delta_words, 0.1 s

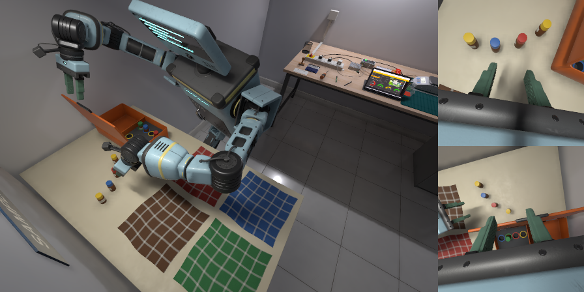R -501 442 630, -21 93 -30, -84 -1 55, 50. L -348 683 474, -50 84 20, 36 0 93, 47. Base. Camera 831, 4 74 67, 100 -6 0

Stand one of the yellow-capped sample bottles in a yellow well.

R right 0 L left 28 down 9 near 31 tipnear 1 ccw 2 tipright 2 B500500500
